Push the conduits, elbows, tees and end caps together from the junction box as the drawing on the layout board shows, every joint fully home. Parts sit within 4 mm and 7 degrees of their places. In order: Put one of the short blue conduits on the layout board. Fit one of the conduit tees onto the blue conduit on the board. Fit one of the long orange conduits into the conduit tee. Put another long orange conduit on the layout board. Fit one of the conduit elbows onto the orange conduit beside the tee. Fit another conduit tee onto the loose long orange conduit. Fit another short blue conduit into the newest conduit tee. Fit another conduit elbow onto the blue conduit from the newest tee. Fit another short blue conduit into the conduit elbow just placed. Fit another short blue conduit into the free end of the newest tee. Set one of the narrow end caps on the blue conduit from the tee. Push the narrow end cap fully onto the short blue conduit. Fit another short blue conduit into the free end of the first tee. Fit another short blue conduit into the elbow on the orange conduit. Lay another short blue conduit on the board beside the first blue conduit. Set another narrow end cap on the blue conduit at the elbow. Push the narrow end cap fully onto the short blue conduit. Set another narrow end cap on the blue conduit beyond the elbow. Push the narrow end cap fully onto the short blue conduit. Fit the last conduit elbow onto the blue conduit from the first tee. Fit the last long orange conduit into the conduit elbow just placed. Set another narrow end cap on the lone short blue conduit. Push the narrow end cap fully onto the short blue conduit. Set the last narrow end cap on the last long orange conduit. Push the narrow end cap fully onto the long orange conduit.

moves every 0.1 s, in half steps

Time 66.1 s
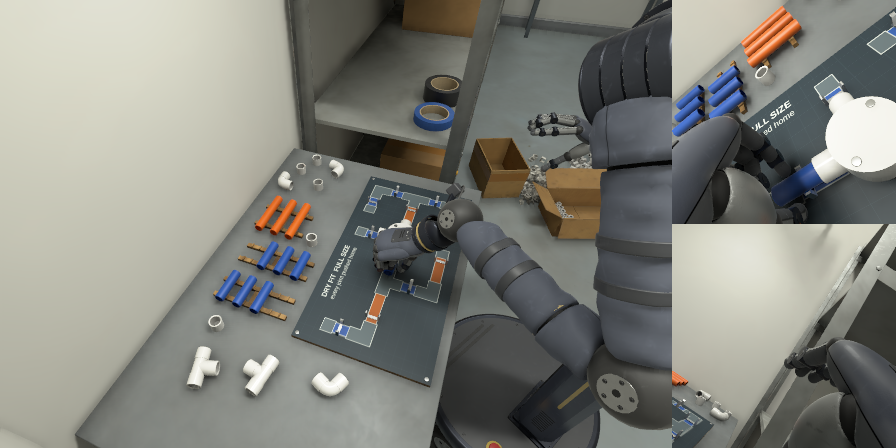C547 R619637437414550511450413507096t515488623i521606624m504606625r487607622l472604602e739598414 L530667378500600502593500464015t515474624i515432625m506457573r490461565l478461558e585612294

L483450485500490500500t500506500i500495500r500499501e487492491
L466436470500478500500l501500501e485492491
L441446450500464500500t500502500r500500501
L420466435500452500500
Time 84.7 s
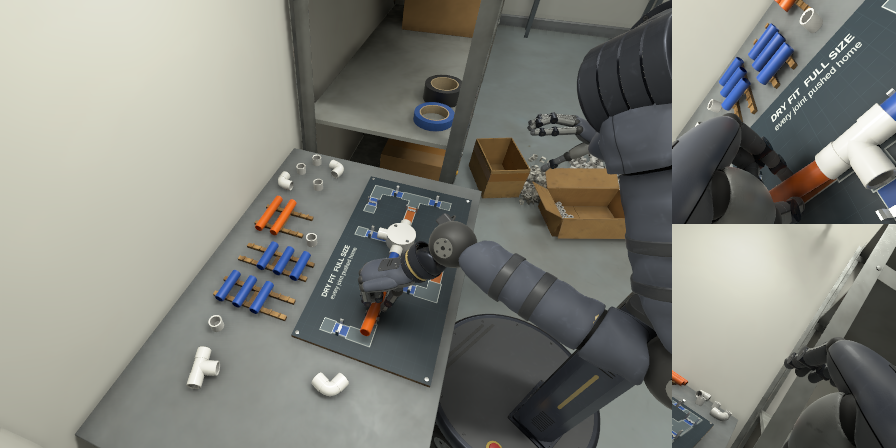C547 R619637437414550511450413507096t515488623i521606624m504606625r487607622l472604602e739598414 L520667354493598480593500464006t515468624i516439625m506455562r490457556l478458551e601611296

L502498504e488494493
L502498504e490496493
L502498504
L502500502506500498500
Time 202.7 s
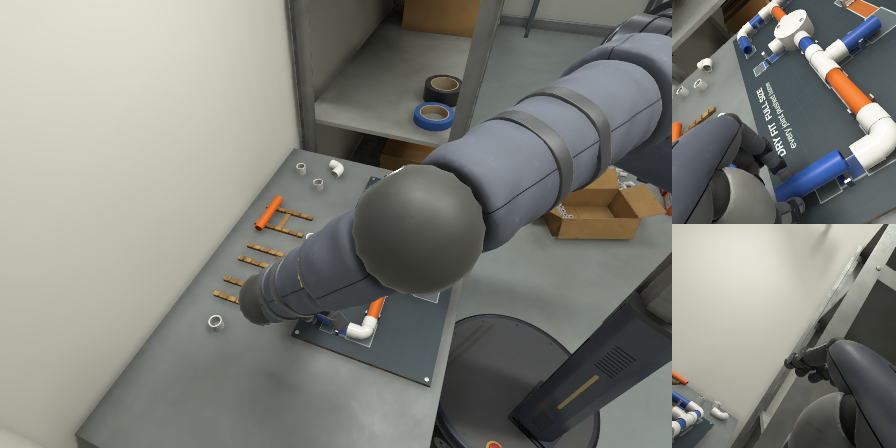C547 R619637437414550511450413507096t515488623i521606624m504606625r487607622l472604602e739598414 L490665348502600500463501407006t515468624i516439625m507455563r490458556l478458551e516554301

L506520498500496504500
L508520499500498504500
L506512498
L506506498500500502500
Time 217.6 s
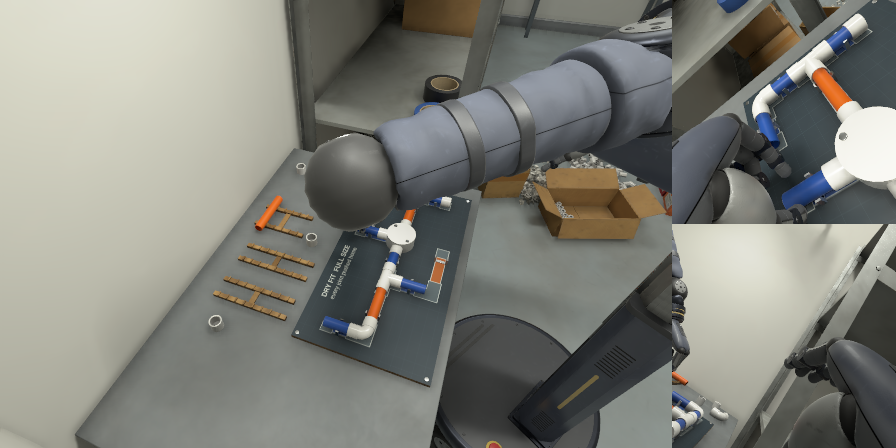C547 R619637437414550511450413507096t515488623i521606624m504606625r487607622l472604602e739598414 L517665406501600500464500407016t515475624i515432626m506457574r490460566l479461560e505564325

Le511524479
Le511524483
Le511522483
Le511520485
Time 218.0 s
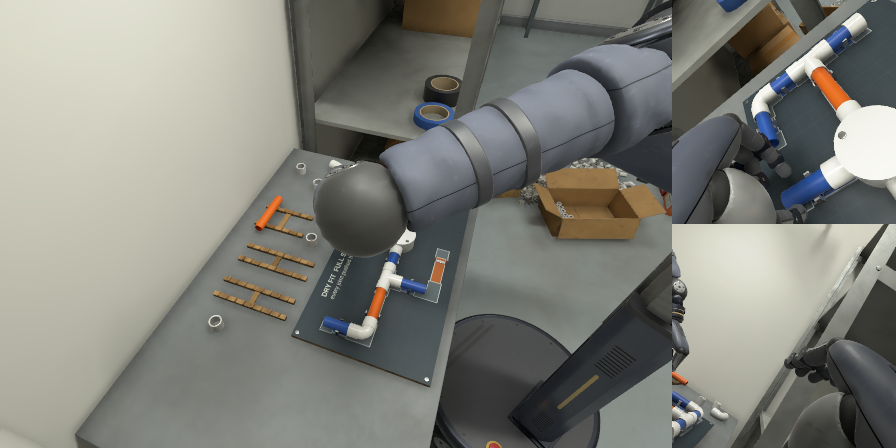C547 R619637437414550511450413507096t515488623i521606624m504606625r487607622l472604602e739598414 L517665406501600500464500407016t515475624i515432626m506457574r490460566l479461560e508569321

Le513524483
Le513524485
Le513522485
Le513522487
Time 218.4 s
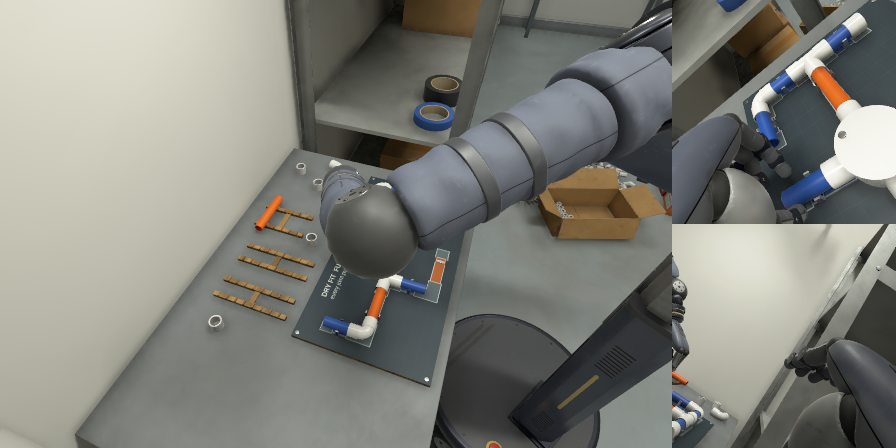C547 R619637437414550511450413507096t515488623i521606624m504606625r487607622l472604602e739598414 L517665406501600500464500407016t515475624i515432626m506457574r490460566l479461560e510574318

Le515524485
Le517528485
Le519530485
Le521532487
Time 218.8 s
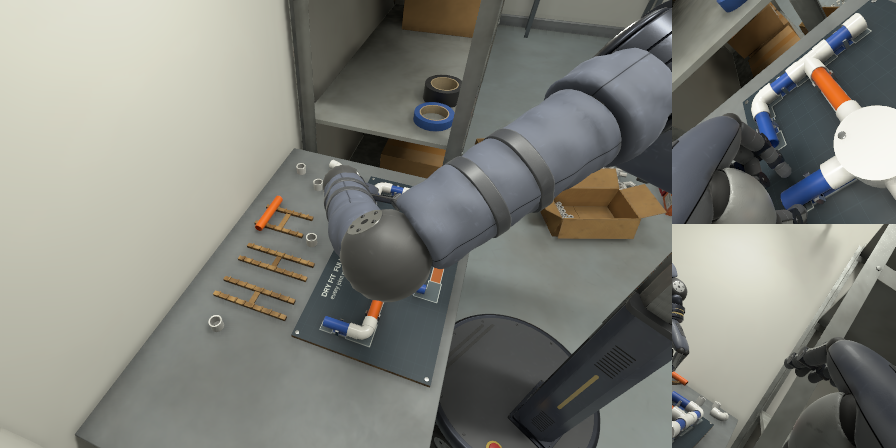C547 R619637437414550511450413507096t515488623i521606624m504606625r487607622l472604602e739598414 L517665406501600500464500407016t515475624i515432626m506457574r490460566l479461560e514580315

Le523534487
Le525536488
Le527538490
Le531542490
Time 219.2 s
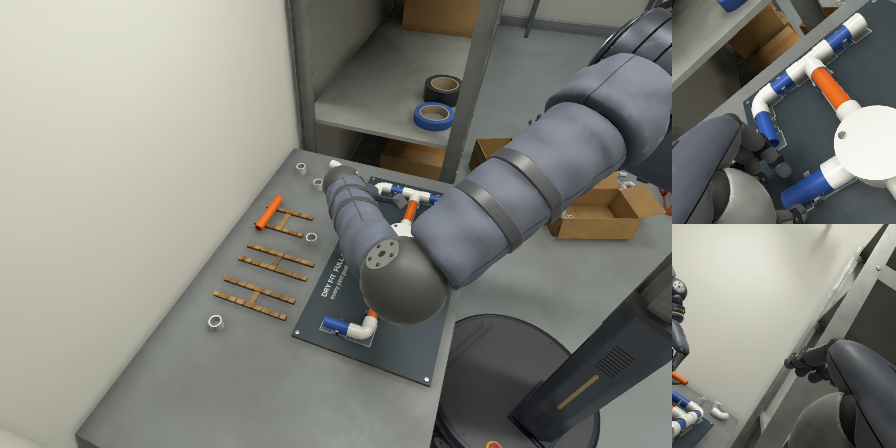C547 R619637437414550511450413507096t515488623i521606624m504606625r487607622l472604602e739598414 L517665406501600500464500407016t515475624i515432626m506457574r490460566l479461560e519588313

Le535546492
Le538550494
Le542552499
Le546554503
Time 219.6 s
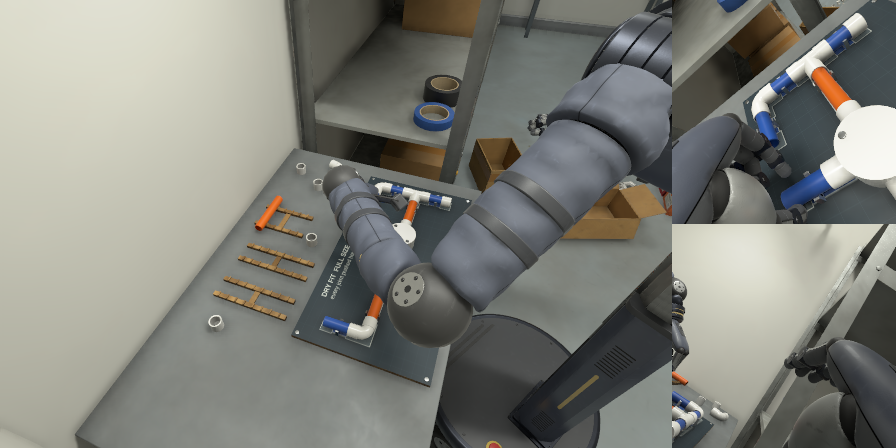C547 R619637437414550511450413507096t515488623i521606624m504606625r487607622l472604602e739598414 L517665406501600500464500407016t515475624i515432626m506457574r490460566l479461560e527598311

Le550556507
L494490496498496498500t501505500i500495499e544546505
L477460483496484496500e517510489
L454440467497470490500t500504500i500496500e496476470
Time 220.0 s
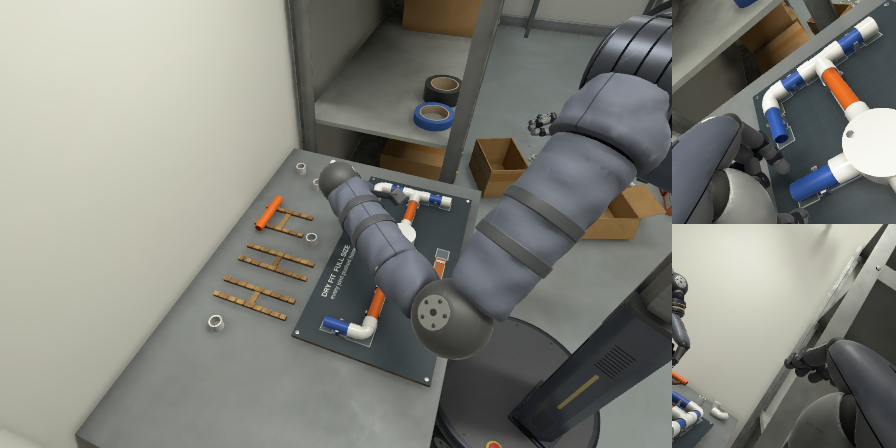C547 R619638437414550511450413507096t515488623i521606624m504606625r487607622l472604602e739598414 L514659404503600499472500404022t515479624i515428625m506457574r490460566l479461560e535606311

L429450445497452484500e497466460
L412472432497440478500
L406490428500436476500
L404498428502436476500
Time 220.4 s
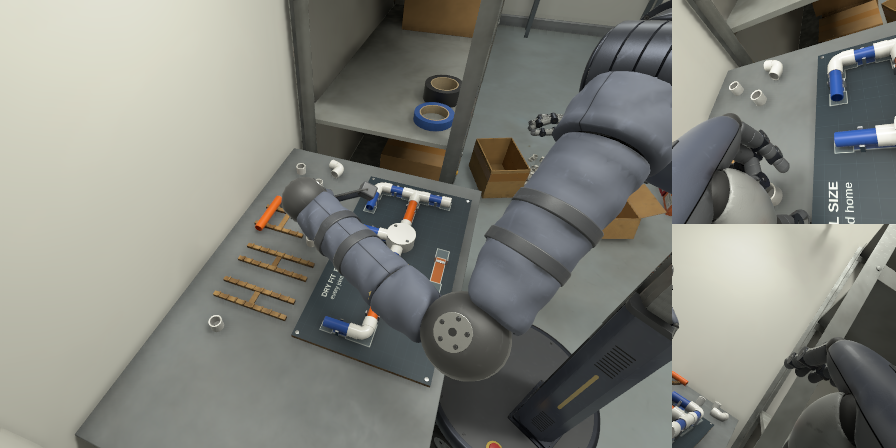C547 R619637436414550511450413507096t515488623i521606624m504606625r487607622l472604602e739598414 L496654389520598503515500401023t515480624i515427626m506457574r490460566l479461560e536600303

L407502426506436476500
L409502426507436478500
L409502426509436481500
L409502424511436483500
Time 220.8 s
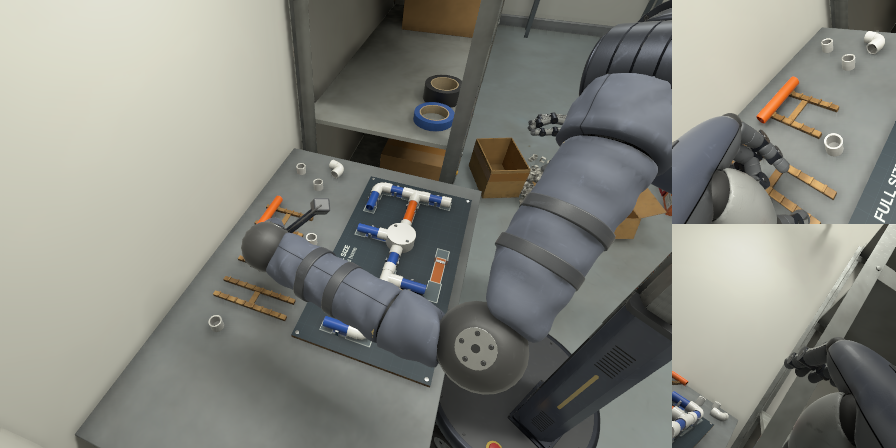C547 R619637437414550511450413507096t515488623i521606624m504606625r487607622l472604602e739598414 L476654374530593522559500419023t515480624i515427626m506457574r490460566l479461560e540600300

L409502424515436483500
L411502424517436485500
L413502424519436487500
L413506424519438489500
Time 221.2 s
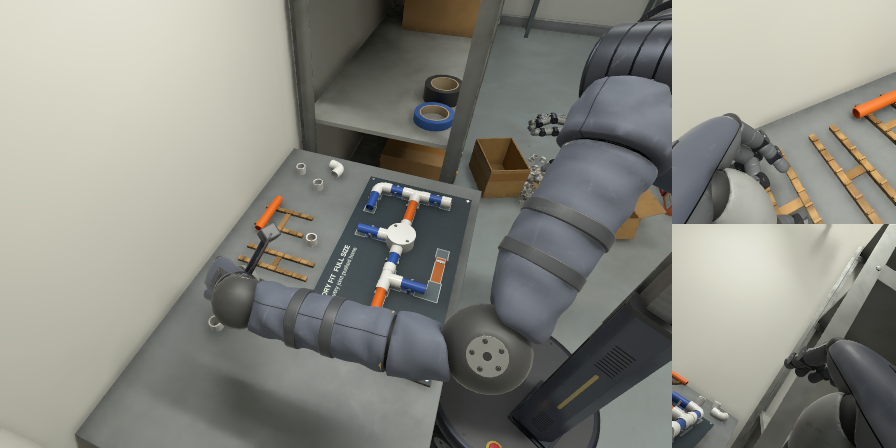C547 R619637437414550511450413507096t515488623i521606624m504606625r487607622l472604602e739598414 L457654358524585547590500456023t515480624i515427626m506457574r490460566l479461560e542602300

L413514426520438493500
L422522435518442495500
L445530454514456497500
L466528474508474501500
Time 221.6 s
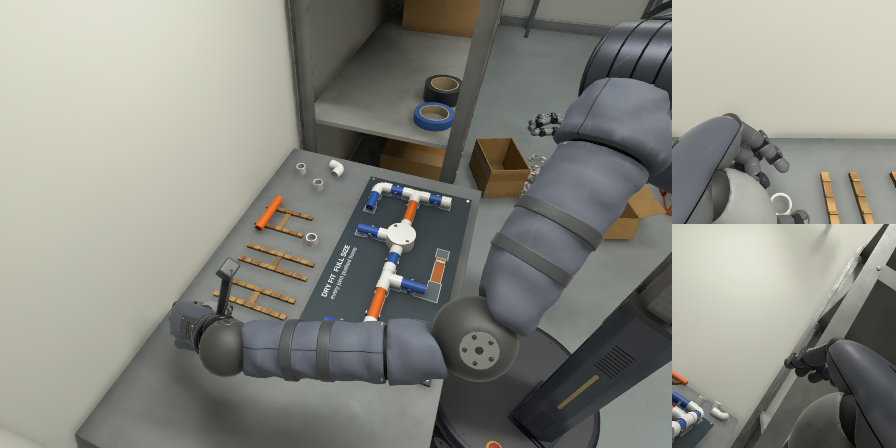C547 R619637436414550511450413507096t515488623i521606624m504606625r487607622l472604602e739598414 L442659346507577564600499491023t515480624i515427626m506457574r490460566l479461560e540606305

L485518489502488502500
hold
hold
hold
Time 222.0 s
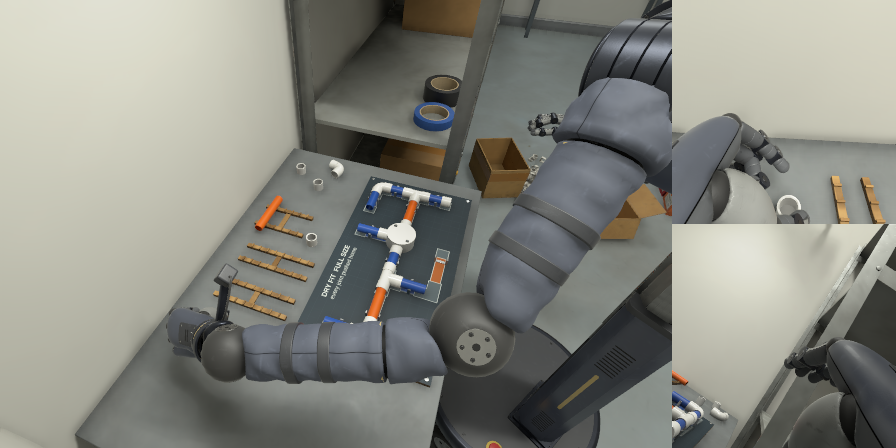C547 R619637437414550511450413507096t515488623i521606624m504606625r487607622l472604602e739598414 L441660345504577564600500494023t515480624i515427626m506457574r490460566l479461560e540607307

L502522502
L504544502
L504548502
L502540502
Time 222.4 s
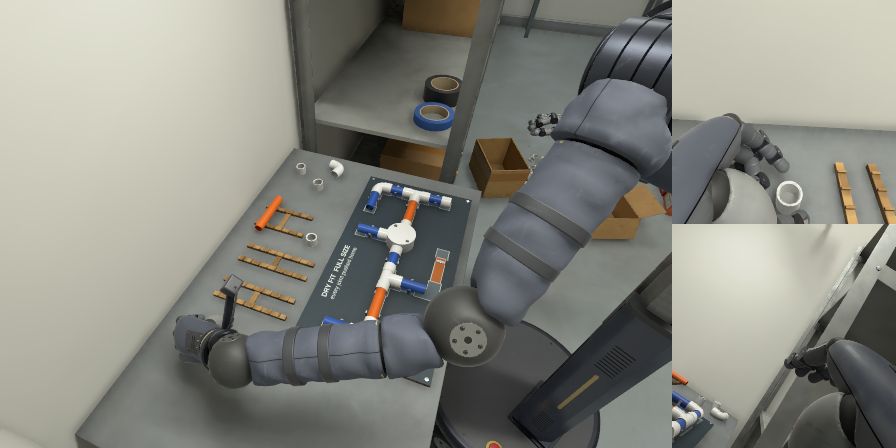C547 R619637437414550511450413507096t515488623i521606624m504606625r487607622l472604602e739598414 L441668346504577564600500494023t515480624i515427626m506457574r490460566l479461560e540609311

L500528500
L500516498500500500500
L500506500
hold
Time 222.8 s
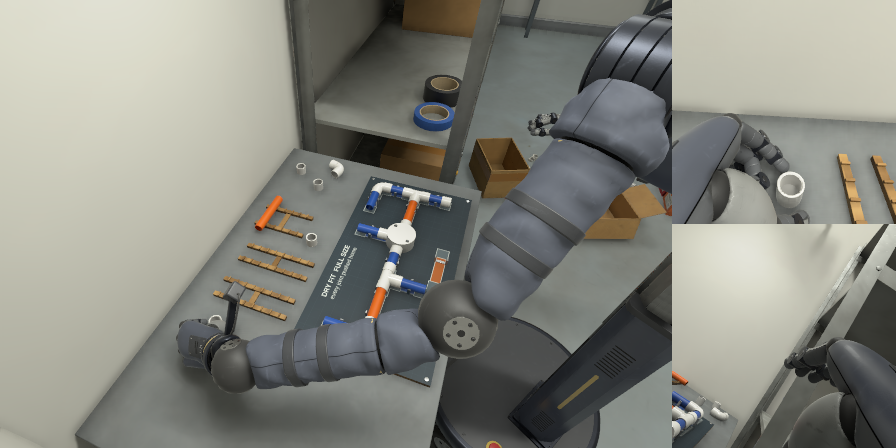C547 R619637437414550511450413507096t515488623i521606624m504606625r487607622l472604602e739598414 L441671346504577564600500494023t515480624i515427626m506457574r490460566l479461560e538610314

L500500500
Lt500495500i500505500
Lt500494500
Lt500494500i500506500
L500500500t500495500i500506500
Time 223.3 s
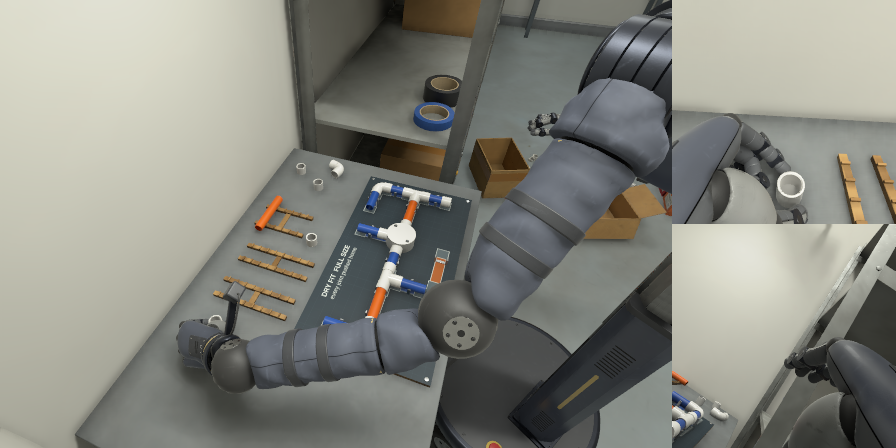C547 R619637437414550511450413507096t515488623i521606624m504606625r487607622l472604602e739598414 L441671346504577564600500494015t515474624i515431626m506457574r490460566l479461560e538610314

Lt500496500i500506500
Lt500496500i500506500
Lt500497499i500505499
Lt500490497i501510496m500500498r500499498l500500498
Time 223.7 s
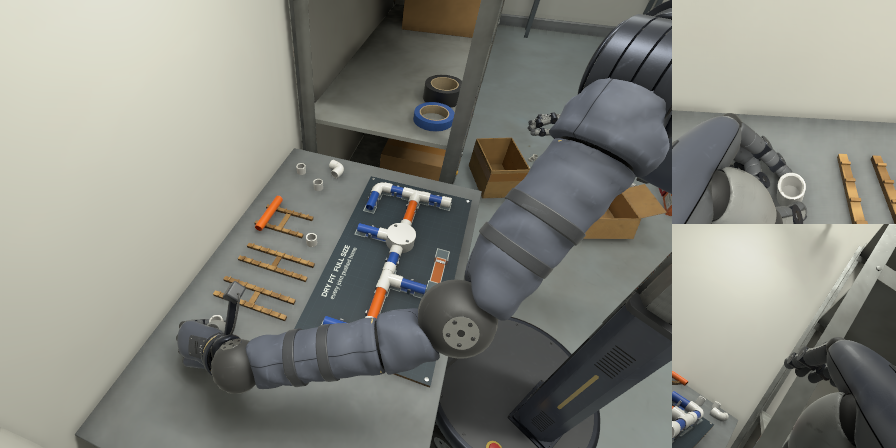C547 R619637437414550511450413507096t515488623i521606624m504606625r487607622l472604602e739598414 L441671346504577564600500494011t515473625i515435626m506457574r490460566l479461560e538610314

Lt501484495i502516494m500500497r500500497
Lt502482495m500500497r500500497l501500497
Li503516495m500500497r500500497
Lm500500497r500500497l501500498
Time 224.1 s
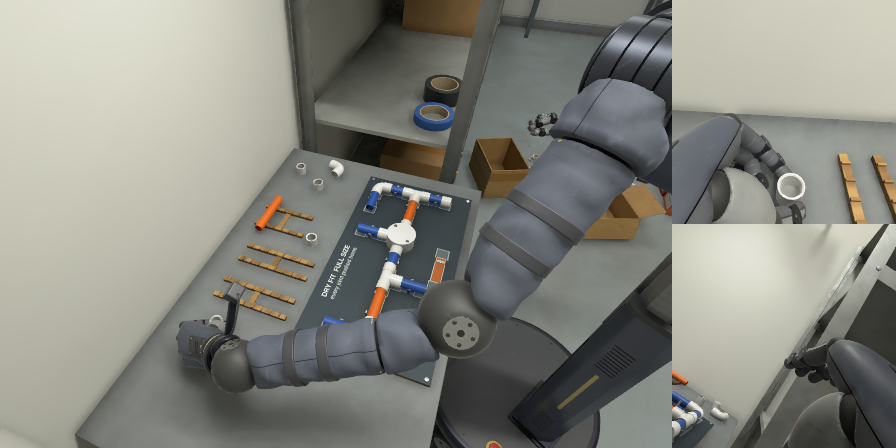C547 R619637437414550511450413507096t515488623i521606624m504606625r487607622l472604602e739598414 L441671346504577564600500494010t515471624i515437625m506456571r490460563l479461557e538610314

Lm500500497r500500497l500500498
Lm500500497r500500497l500500498
hold
L500498500m500500497r500499497l500499498
L500484500
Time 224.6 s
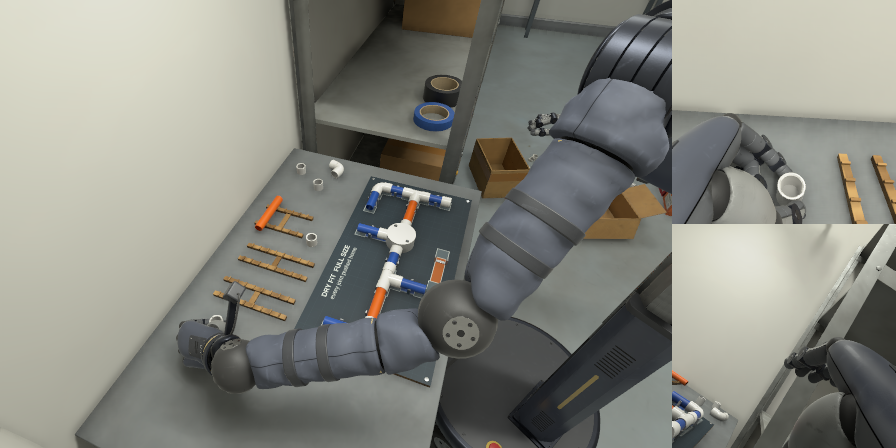C547 R619637437414550511450413507096t515488623i521606624m504606625r487607622l472604602e739598414 L441671346504577564600500494010t515471624i516437625m507456566r490460559l479460554e538610314

L500468500m500500497l500499498
L502442500498504500500e509478456
L508422501492510501500m500499498r499499499l500499499
L522414503480526505500
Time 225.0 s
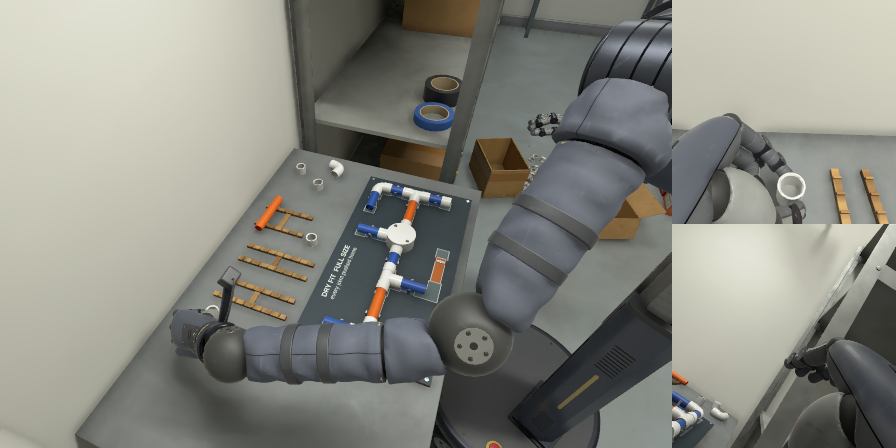C547 R619637437414550511450413507096t515488623i521606624m504606625r487607622l472604602e739598414 L442660345506579562600500491010t515471624i516437625m507456563r490459557l478459552e540606305

L538422506468542506500
L545448511459550509500r500498499
L547476511459552513500
L547492511461554520500
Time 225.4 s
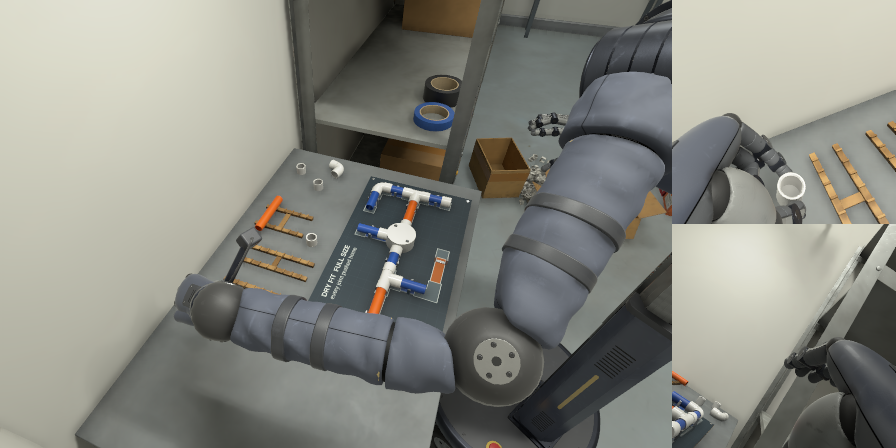C547 R619637437414550511450413507096t515488623i521606624m504606625r487607622l472604602e739598414 L451649346515593534591500458010t515471624i516437625m507455563r490457556l478458551e540595295

L548498509463554522500
L550498507466552526500
L552498507468552530500
L554500507472552532500
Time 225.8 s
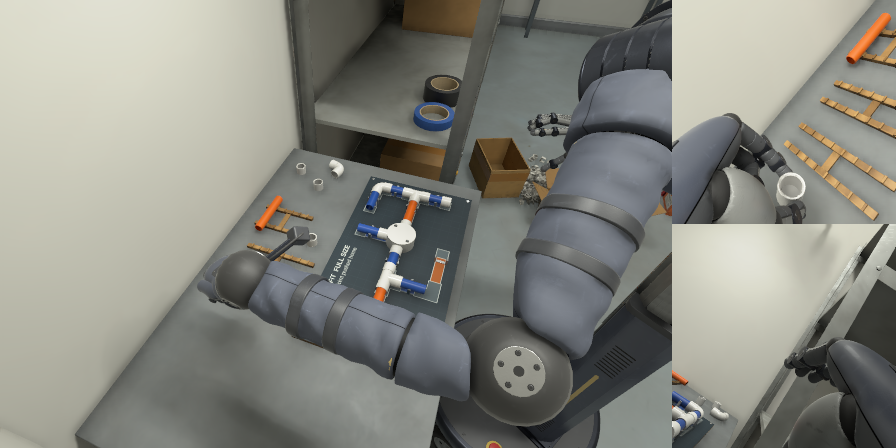C547 R619637437414550511450413507096t515488623i521606624m504606625r487607622l472604602e739598414 L461649347504600503568500426010t515471624i516437625m507455563r490457556l478458551e544591289

L556502506476552535500
L554502503480552537500e544488469
L554502503481552539500
L554502501485552541500
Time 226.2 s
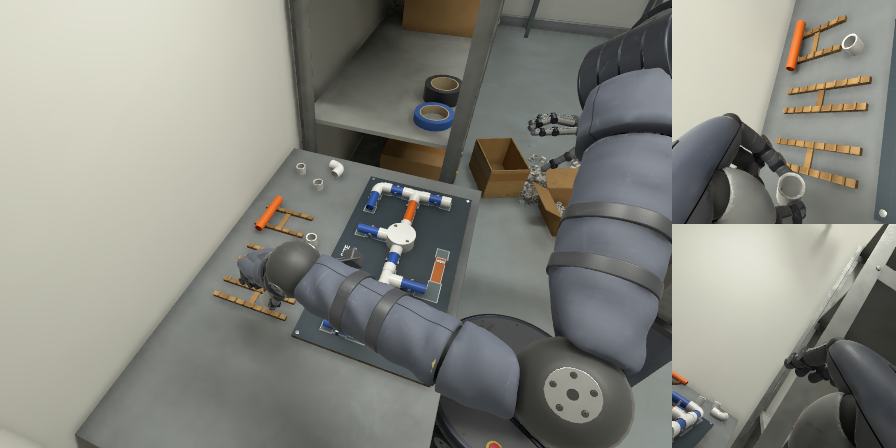C547 R619637437414550511450413507096t515488623i521606624m504606625r487607622l472604602e739598414 L472649347475596491534500406010t515471624i516437625m507455563r490457556l478458551e553589283

L556502500491552542500e574512479
L554504499495552542500e585528489
L552506499499552544500e592540502
L550518497501550542500e586538509
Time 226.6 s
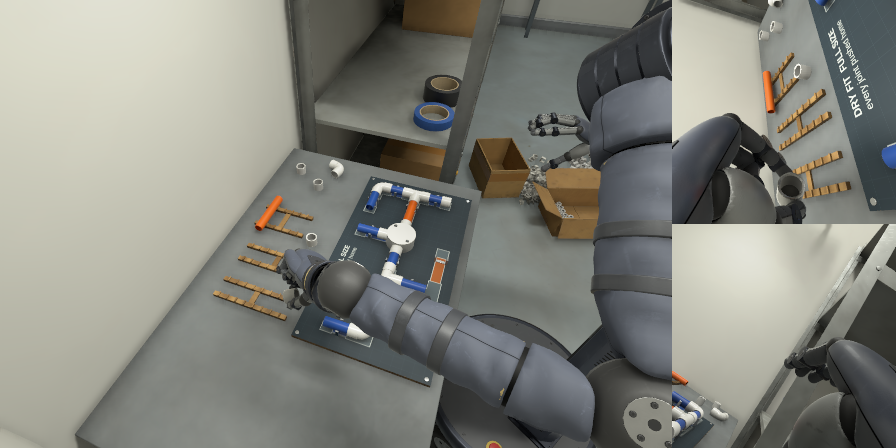C547 R619637437414550511450413507096t515488623i521606624m504606625r487607622l472604602e739598414 L482649348444583502497500400010t515471624i516437625m507455563r490457556l478458551e571594280

L546534495504548538500e579546521
L536558494506542532500e569568546
L528584498506534526500e550574561
L516578501505522516500e523552550
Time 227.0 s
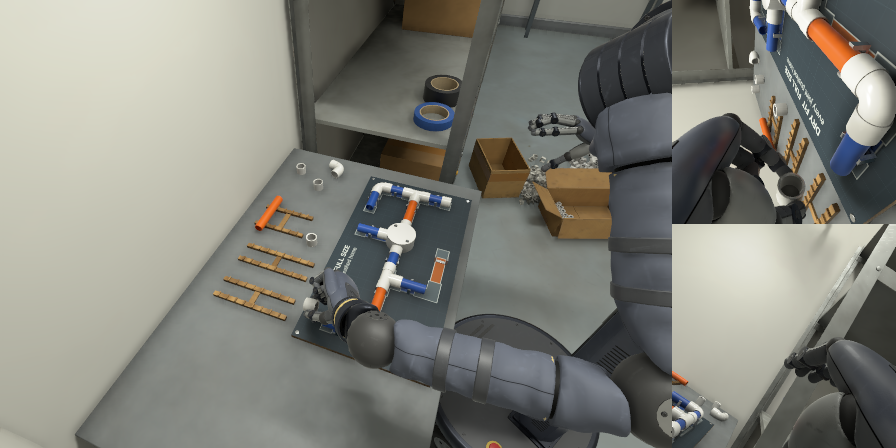C547 R619637436414550511450413507096t515488623i521606624m504606625r487607622l472604602e739598414 L490660348430567524467500406010t515471624i516437625m507455563r490457556l478458551e585607289

L506554502t503483495e504528528
L500528500500502502500e499512512
hold
hold
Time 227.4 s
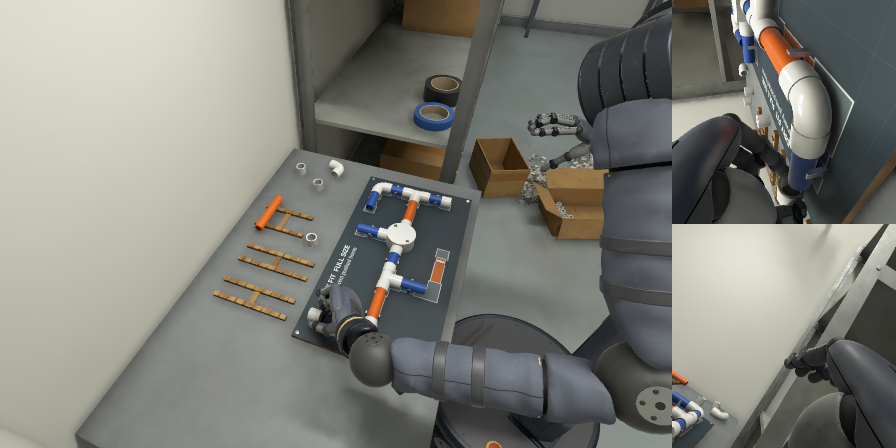C547 R619637437414550511450413507096t515488623i521606624m504606625r487607622l472604602e739598414 L491668348428564528463500407010t516471624i516436625m507455563r490457556l478458551e586611293

hold
hold
L504506498502500504500
L508512497503498508500
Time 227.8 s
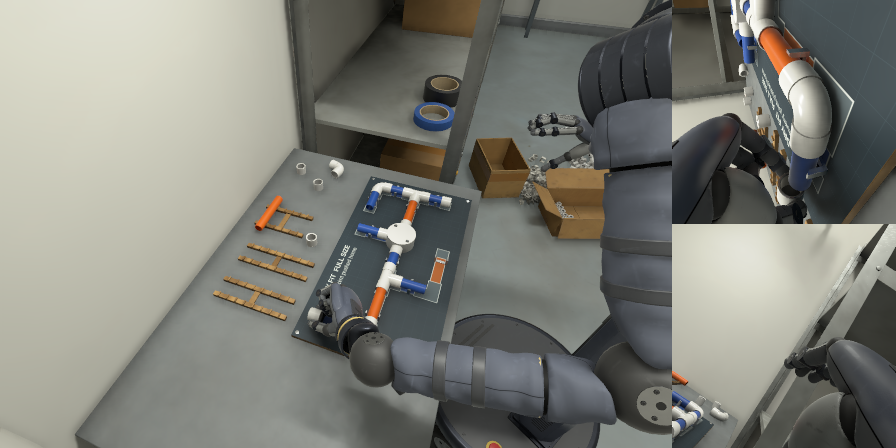C547 R619637437414550511450413507096t515488623i521606624m504606625r487607622l472604602e739598414 L491668348428563528463500407010t516471624i516436625m507455563r490457556l478458551e587611293

L508510495
L506502494
L510502495
L512502495
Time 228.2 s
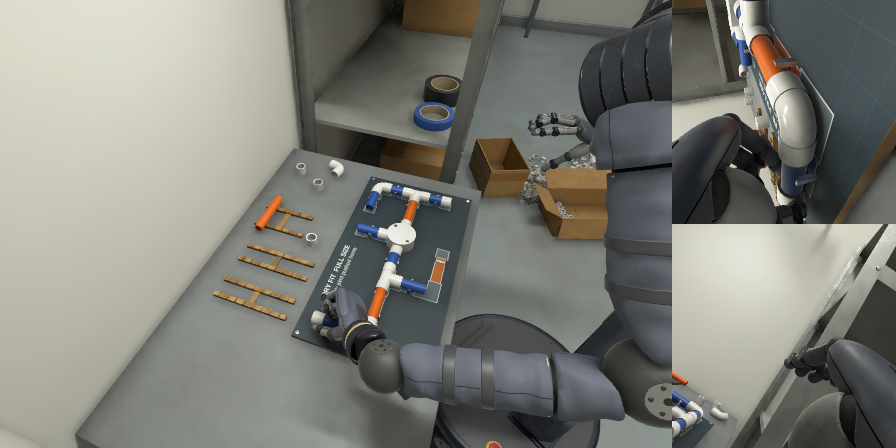C547 R619637437414550511450413507096t515488623i521606624m504606625r487607622l472604602e739598414 L493669347426561528464500407010t516471624i516436625m507455563r490457556l478458551e590612295

hold
L506500498
hold
hold
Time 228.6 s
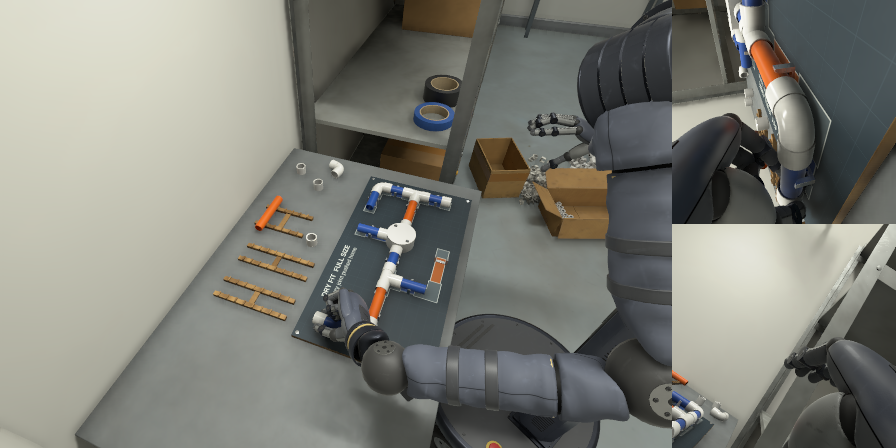C547 R619638437414550511450414507096t515488623i521606624m504606625r487607622l472604602e739598414 L494669347426561528464500407010t515471624i516437625m507455563r490457556l478458551e591612295

Lt502487496i501512496
L504500500t501495499i500504499
Lt500501500i500499500
Lt501502500i501498500
Lt501503500i501497500
Lt500503500i500497500
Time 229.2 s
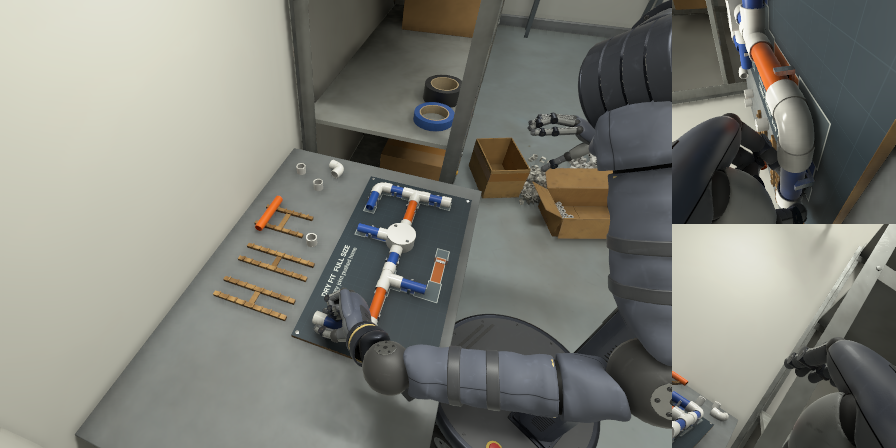C547 R619637437414550511450413507096t515488623i521606624m504606625r487607622l472604602e739598414 L494670346426561528464500407015t515474624i516434625m507455563r490457556l478458551e591612294

Li500497500m500500501
Lt500501500i499498500m500501505r500501502l500502504
Lm500502507r500502506l500501503
L498500500498500498500i499499500m500501507r500501504l501502504
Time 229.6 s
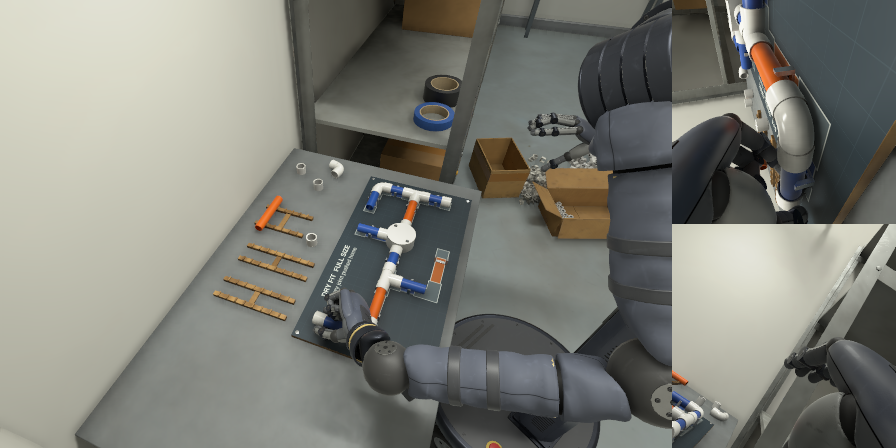C547 R619637437414550511450413507096t515488623i521606624m504606625r487607622l472604602e739598414 L494670347426561528464500407017t515476624i515431625m507457567r490458559l478460554e591612294

L494498502497500492500m500500506r500501506l501501504
L486494505490500473500m500499504r500501505l501501504
L475490508483502457500m500500502r500502503l500500503
L469490510478502442500m500500501r500500502
